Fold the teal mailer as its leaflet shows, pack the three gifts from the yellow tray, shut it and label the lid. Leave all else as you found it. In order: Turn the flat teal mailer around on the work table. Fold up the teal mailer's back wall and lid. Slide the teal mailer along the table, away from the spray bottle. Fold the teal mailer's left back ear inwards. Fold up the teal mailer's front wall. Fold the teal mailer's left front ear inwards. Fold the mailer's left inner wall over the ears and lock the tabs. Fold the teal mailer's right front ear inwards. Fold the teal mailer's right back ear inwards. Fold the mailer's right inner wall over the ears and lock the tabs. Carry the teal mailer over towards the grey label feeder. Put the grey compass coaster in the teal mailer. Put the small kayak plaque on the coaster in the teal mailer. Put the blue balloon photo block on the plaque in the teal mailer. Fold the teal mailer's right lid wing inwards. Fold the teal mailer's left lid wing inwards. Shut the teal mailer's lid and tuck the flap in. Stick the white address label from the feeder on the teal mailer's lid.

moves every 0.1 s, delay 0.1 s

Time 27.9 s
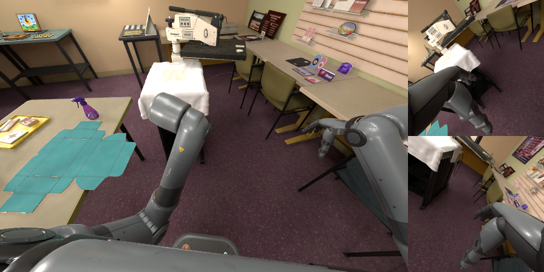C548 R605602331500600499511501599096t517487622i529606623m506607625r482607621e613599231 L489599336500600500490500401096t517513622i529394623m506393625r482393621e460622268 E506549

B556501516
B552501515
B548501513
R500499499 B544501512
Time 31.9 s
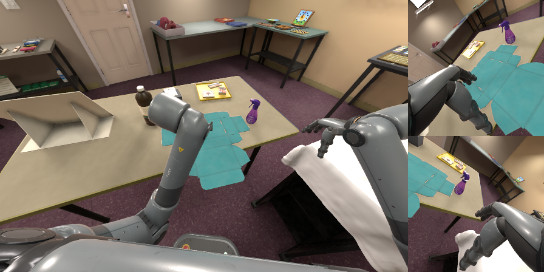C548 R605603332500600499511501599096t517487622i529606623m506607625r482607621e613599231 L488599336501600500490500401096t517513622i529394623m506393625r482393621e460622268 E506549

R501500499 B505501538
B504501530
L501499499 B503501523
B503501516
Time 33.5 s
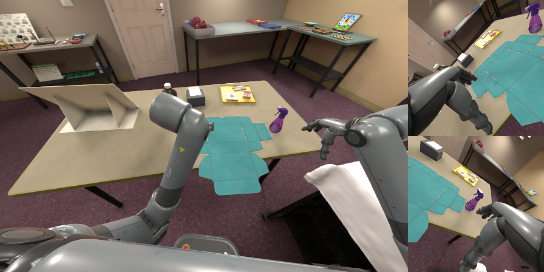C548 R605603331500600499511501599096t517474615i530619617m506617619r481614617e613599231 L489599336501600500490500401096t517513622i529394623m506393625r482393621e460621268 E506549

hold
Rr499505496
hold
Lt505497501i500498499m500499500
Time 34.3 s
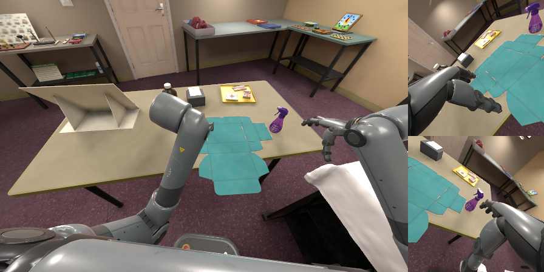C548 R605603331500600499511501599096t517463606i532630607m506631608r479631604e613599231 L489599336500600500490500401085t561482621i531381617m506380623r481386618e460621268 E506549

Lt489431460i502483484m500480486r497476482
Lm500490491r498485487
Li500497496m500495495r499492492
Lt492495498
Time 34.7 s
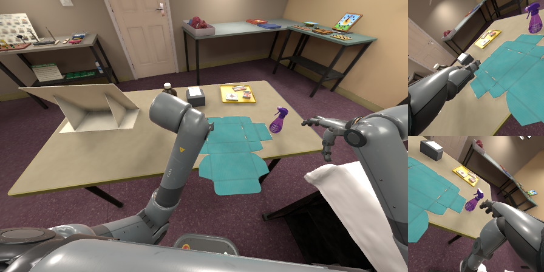C548 R605603331500600499511501599096t517463606i532630607m506631608r479631604e613599231 L489599336500600500490500401029t565401576i533360600m506350605r478358599e460621268 E506549

R491505504500503500500 L492507504502503499500t495497499e484504496
R474514512500509500500 L478519512506509497500m500499498e455510487
R461519518500514500500 L468527517508514495500m500498498e435510478
R456520520500515500500 L464530518508515494500m500499498e432504472
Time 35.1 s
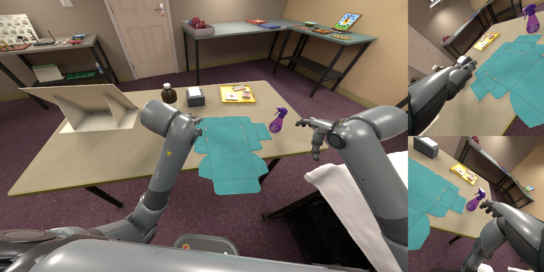C548 R598607335500600499520501598096t517463606i532630607m506631608r479631604e612600233 L483604340503600505481506402027t559397574i533360600m506347601r478356597e450624266 E506549

R458521519500515501500 L465529518508515494500m500501501e449500466
R461522519501515501500 L467529517509515495500e468499465
R461522519501514501500 L467530517509515495500m500501501
R459522519500514501500 L466531518508514494500
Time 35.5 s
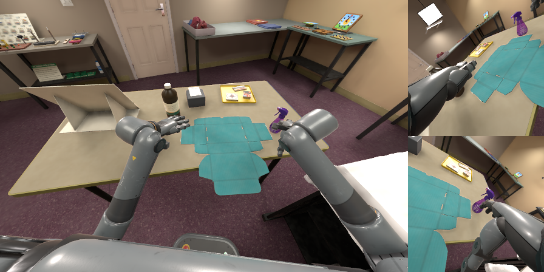C548 R580617344499600500543501590096t517463606i532630607m506631608r479631604e607604245 L469618348514598515459519411027t559397574i533360600m506347601r478356597e428625253 E506549

R458521519500515501500 L466530519509514494500
R459521519500514500500 L466530518509514495500
R460522519500514500500 L466530518508515495500
R460522519500515501500 L467529518508515494500e483493508
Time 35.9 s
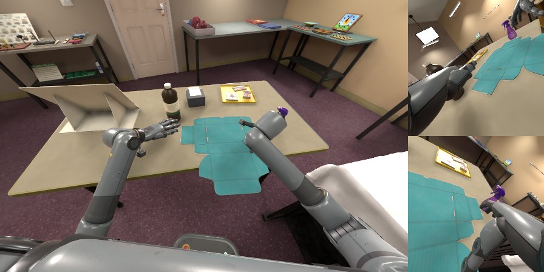C548 R562626352499600500562501579096t517463606i532630607m506631608r479631604e594610260 L454631356526594522443533425027t559397574i533360600m506347601r478356597e419622246 E506549

R460521519500515501500 L467529518509514494500e488494515
R459521519500514501500 L467529518509514495500e490493521
R459521519501514501500 L467529519509515495500e492491530
R460522519501514501500 L468529519508515495500e494489539
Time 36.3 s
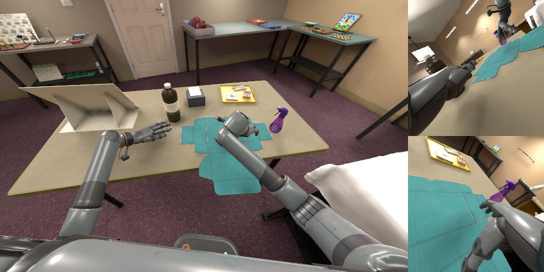C548 R544636361497600500578502562096t517463606i532630607m506631608r479631604e577612273 L440644365539588527432547444027t559397574i533360600m506347601r478356597e412619252 E506549

R469517514500511500500 L476522514506511496500
R486507506500505500500 L489510506503505498500
hold
hold
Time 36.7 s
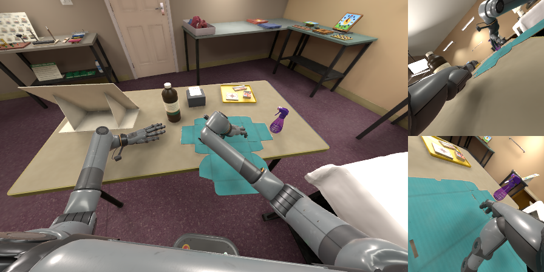C548 R534641366498600501586502552096t517463606i532630607m506631608r479631604e564610279 L432652369548584527428555457027t559397574i533360600m506347601r478356597e411615264 E506549

hold
hold
hold
R500500501 L500500500
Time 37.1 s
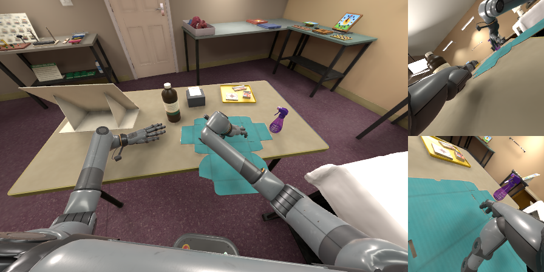C548 R534641366497600501585502552096t517463606i532630607m506631608r479631604e564610279 L432652369547584527428554457027t559397574i533360600m506347601r478356597e411615265 E506549

hold
hold
hold
R498512500 L500500500
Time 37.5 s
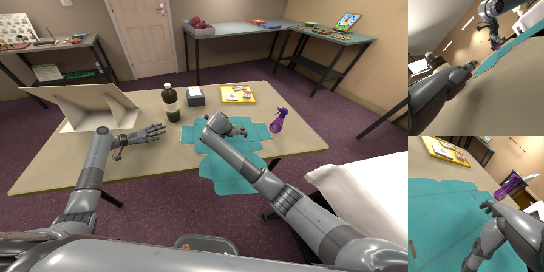C548 R534641366497600501585502552096t517463606i532630607m506631608r479631604e564610280 L432652369547584527428554457027t559397574i533360600m506347601r478356597e411615265 E506549

R497523501
R498522501500501500500
R500515501
R500512500
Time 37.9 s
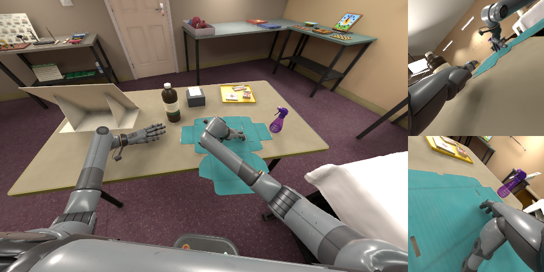C548 R533649367497600501586502551096t517463606i532630607m506631607r479631604e563611279 L432652369547584527428554457027t559397574i533360600m506347601r478356597e411615265 E506549

R500512499
R501512500
hold
Rm500498503 L501501502500500500500
Rt501500500m500497504
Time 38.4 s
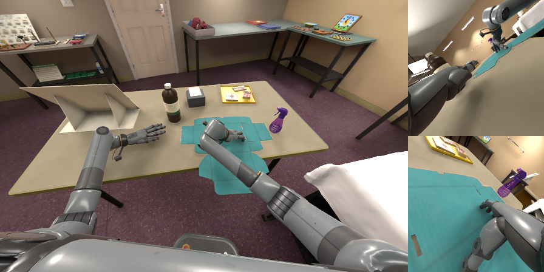C548 R533650368499600503586500551096t516463606i532630606m506633605r479631604e562611279 L432652370547584528428554457027t559397574i533360600m506347601r478356597e411615266 E506549

R501510499498498502500
R498511498498492502500
R493511497498485502500m500496504e514503493
R490511495498481502500m500494505 L500501501
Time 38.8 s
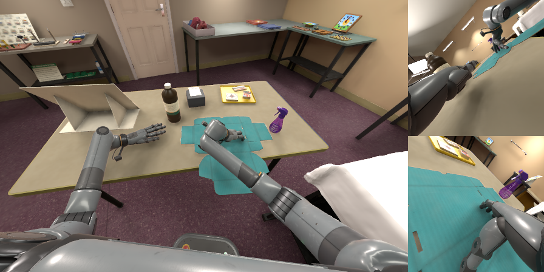C548 R532650367499600502582500557096t519463606i532630606m506635605r479631604e563611279 L432652370547584528428555457027t559397574i533360600m506347601r478356597e411615266 E506549

R489511494498480501500m500492506
R489511493498480501500t496501500m500490506
R488511493498480501500t495501500m500489506
R488511493499480501500m500488507
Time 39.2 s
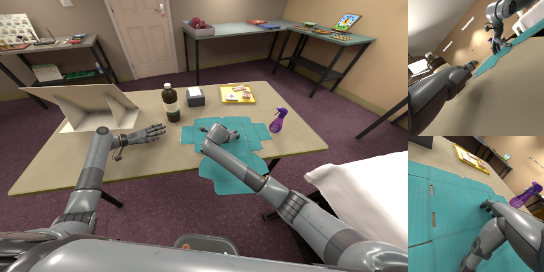C548 R528651366498600501565500576096t520463606i532630606m506637605r479631604e569612276 L432652370547584528428555457027t559397574i533360600m506347601r478356597e411615266 E506549

R489511493498480501500t495501500m500487507
R491511493498480500500t495501500m500487507
R492511493498480501500t495501500m500486507e518498494
R495511494498479501500t495501500m500486507
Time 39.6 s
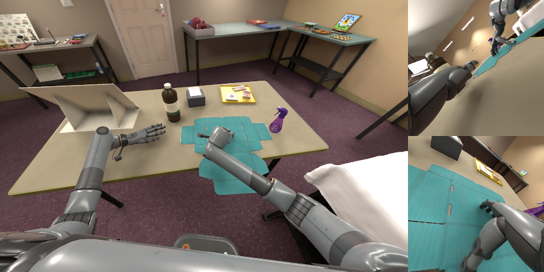C548 R524650364498600501542500591096t518463606i532630606m506634606r479631604e573612274 L432652370547584528428555457027t559397574i533360600m506347601r478356597e411615266 E506549

R497512495498479501500
R499512496497480501500m500487507
R500512496497480500500m500488507
R501512497497479500500
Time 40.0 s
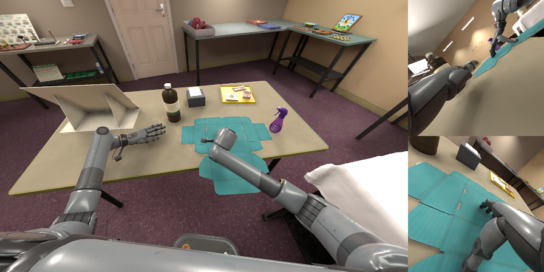C548 R522650363498600501517499599096t517463606i532630606m506631607r479631604e580611273 L432652370547584528428555457027t559397574i533360600m506347601r478356597e411615266 E506549

R501512497497481501500m500489507
R501513497497487501500
Rm500491506
hold
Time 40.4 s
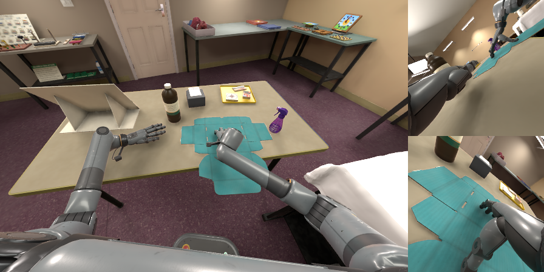C548 R522650363498600502497498600096t517463606i532630606m506629608r479631604e586609272 L432652370547584528428555457027t559397574i533360600m506347601r478356597e411615266 E506549

Rm500492505
R502510497t498503502i500497503m500493505r500497503 L504501500499500501500
R508496497495497500500t499507506i499491507m500491507r501491507 L521499494497501504500
R516481496495498499500t500512510i499488510m500488510r501488510 L540496488496502508500
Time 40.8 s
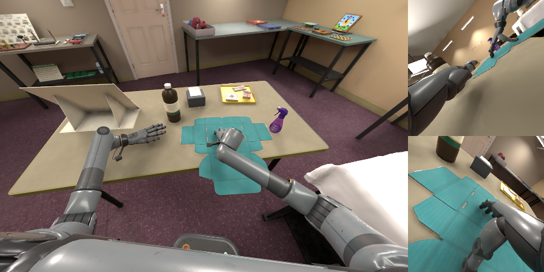C548 R523650362498600501496499600096t516464606i532629608m506630609r480630605e586608272 L434652369546585527427553457027t559397574i533360600m506347601r478356597e411615265 E506549

R530480495496498498500t501511508i499487509m500488509r501488509e522488497 L549494483495502510500
R541486493497498498500t501512507i499488508m500489508r501488508e528487490 L550493482494502510500
R545493493497499497500t501509505i499494504m500495504r501494504e528488485 L549493483494502509500
R545495494498499497500i500496502m500495503r501495503e526487485 L549494483495502509500
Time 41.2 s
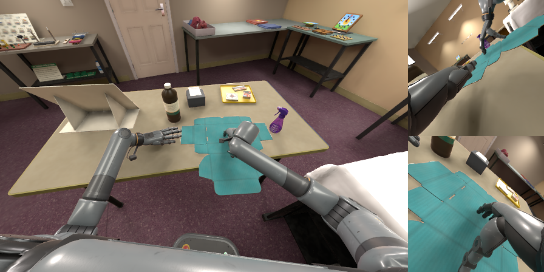C548 R537643360501600496494504600096t517477617i530614619m506615620r481615616e595604270 L454649361534592518419538456027t559397574i533360600m506347601r478356597e412618258 E506549

R546496494498499497500i500496502m500497502r500496502 L549495483495502509500
R546495493497500497500t500502501 L549495483494502509500
R546496493497500497500t499496498i500499500 L549494483494503509500
R546496494498499497500t499506502i500494502m500494501 L548494483495503509500e517504512
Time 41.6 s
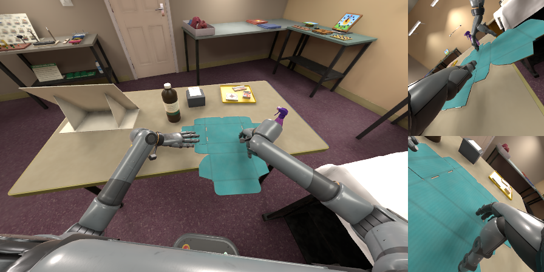C548 R557641356505600492494508599096t517482620i529609621m506611623r482610619e606599262 L475647353521597509413523456027t559397574i533360600m506347601r478356597e416620258 E506549

R546496494498499496500t500497498i500500501m500499500 L549495483495502509500e521505514
R546496493497500497500t500503501 L549495483494502509500e521503518
R545496493497500497500t500509502i500501499m500499500 L549494483494502509500e523501521
R542498494498499497500t500502501i500500499m500502500 L547496484495502509500e525500521
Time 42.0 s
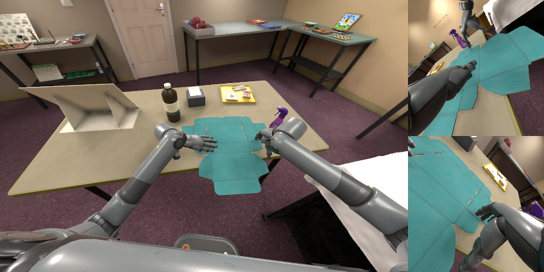C548 R578639353510599489493512599096t517483620i529609622m506609623r482610619e614591254 L497644345507600500410506458027t559397574i533360600m506347601r478356597e424621265 E506549

R531506496499499498500 L538504487496502507500
R518515498499500498500i500501500 L526512491497501505500
R507519499 L513518496
R501519500 L504519499
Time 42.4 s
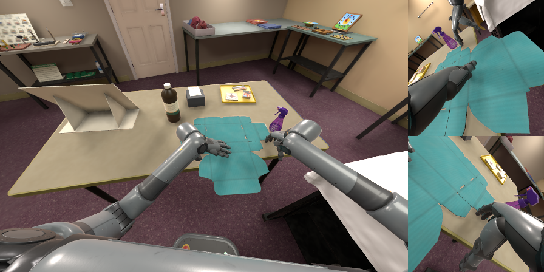C548 R590642351513598487493514599096t517485620i529609621m506610623r482610619e618588250 L511647340496600495409494460027t559397574i533360600m506347601r478356597e433621271 E506549

R500512500 L500512499
Rm500502500 L499505500500501500500
L500503501
hold
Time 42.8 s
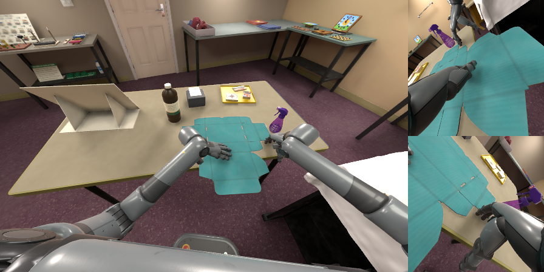C548 R590645352514598490493511599096t517485620i529609622m506609623r482610619e618589250 L511651340497600495408495460028t559397574i533360600m506346600r478356597e434621271 E506549

R499508501m500502500 Li500497496m500502502
R494507515497499501500m500503500 Li500497495m500502503
R488507530497498501500i500501500
R484506536496497500500m500505500 Lm500502503
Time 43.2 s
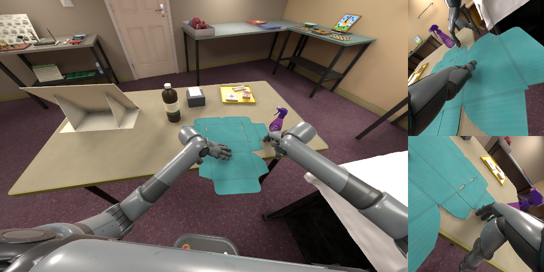C548 R589645357513599490492511599096t517485620i529608622m506607623r482610619e616590252 L511651340497600495408495460028t559397574i533360600m506346600r478356597e433621271 E506549

R481506536496496500500
R477507534497496500500m500506501 Li500498497m500503504
R474507532498497500500
R472507531498496500500i500502499m500505500
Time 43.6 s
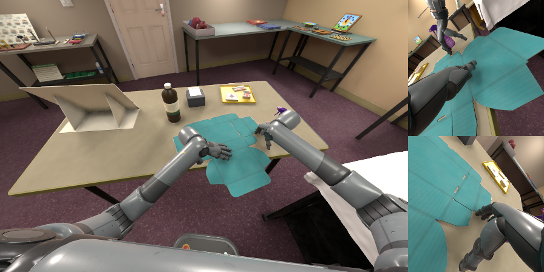C548 R581645372514598490487512598096t517485620i529608622m506610623r482610619e608592267 L511651340497600495408496460028t559397574i533360600m506346600r478356597e433621271 E506549

R472507527497495500500 Lm500505505
R481507516i500503499 Lm500506506
Lm500505505
R498507500 Lm500502502
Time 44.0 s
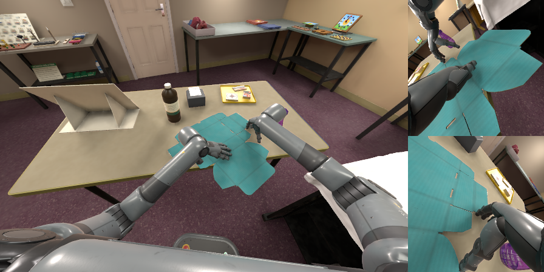C548 R572645381515598490483512598096t517485620i529608622m506612623r482610619e600592278 L512651340498600495408496460027t559397574i533360600m506347601r478356597e434621271 E506549

Ri500503499 Lm500502502
R497507502m500500501
R487507510497497500500i500502498
R475507517497494500500i500502498
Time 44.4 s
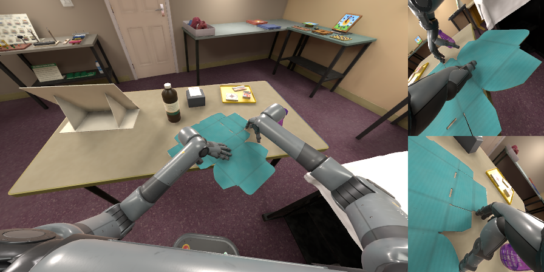C548 R571645382515598491483512598096t517484620i529609622m506611623r482610619e599593279 L511651340497600495409496460027t559397574i533360600m506347601r478356597e433621271 E506549

R467507519497493500500m500501500
R465507516497493500500 Lm500503503
R465507513497493500500e477494519
R464507510498493500500m500500501 L500502501
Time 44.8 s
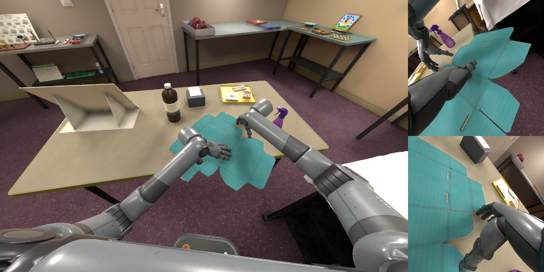C548 R559645390516598492474512596096t517484620i529610621m506611623r482610619e591591287 L511651340497600495408496460027t559397574i533360600m506347601r478356597e433621271 E506549

R462506507498493500500 Lm500503503
R461506504497493500500 Lm500504504
R461506501497493500500i500501500m500499501 Lm500503503
R462506498497492500500
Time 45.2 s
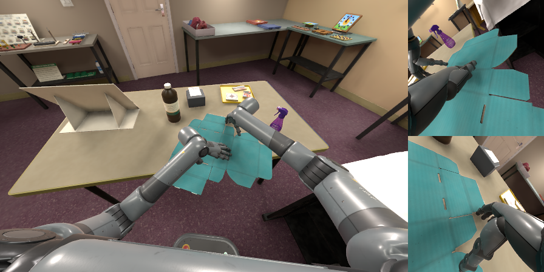C548 R543645393516598494465512593096t517484620i530610621m506611623r482610619e582590293 L511651340498600495408496460027t559397574i533360600m506348602r478356597e433621271 E506549

R463506495497492500500 Lm500502503
R462507492497492500500i500500501
R462507489497492499500m500498501
R466507487497493499500
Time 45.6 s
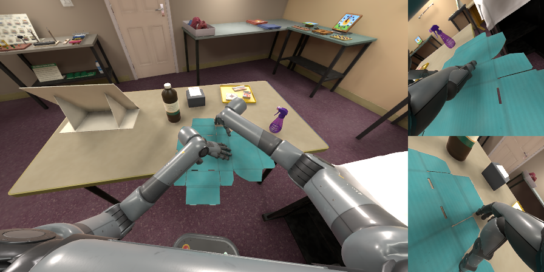C548 R528645392517598495456512589096t517484620i530610622m506611623r482610619e575590295 L511651340498600495408496460027t559397574i533360600m506347602r478356597e433621271 E506549

R478507490497495500500
Ri500502499
hold
R498506498i500503498m500497501
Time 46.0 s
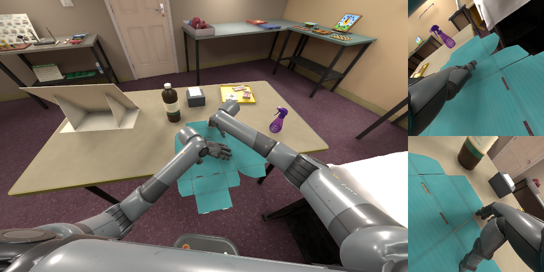C548 R521645389517599497451511587096t517484620i529609622m506611623r482610619e573592295 L511651340498600496408496460027t559397574i533360600m506348602r478356597e433621271 E506549

R500503499 L499500501
R512490502497502499500 L495488501499498501500
R527476506497505499500i500504497e515486504 L489477501499496501500m500502502
R540476506499507500500i500502499m500500499 L478479500500493501500m500499499
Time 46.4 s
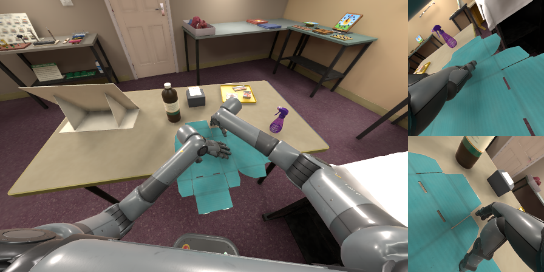C548 R525642389517598494453513588096t517484620i529609622m506609624r482610619e574591294 L510647339497600495409496458026t559397574i533360600m506350604r478356597e433621270 E506549

R548487502499509500500m500501499 L467489500500490501500m500498497
R552496500499510500500 L462496501499489500500m500498497
R549498499500508500500m500501500 L463498505499488500500
R534499489500501499500 L472499515500487500500m500499499
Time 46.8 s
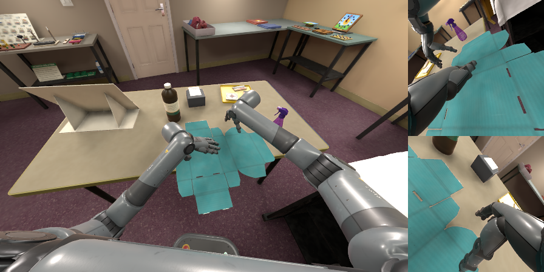C548 R546637390516598491466514593096t517484620i529608623m506609623r482610619e584588292 L495643340498600494417495445027t559397574i533360600m506348602r478356597e427622266 E506549

R515499478500493499500 L483498526500487500500
R496500472500486500500 L489498534500488501500e511498516
R483501470500483500500 L493500537500488501500
R478501468500482499500 L496500538500488500500
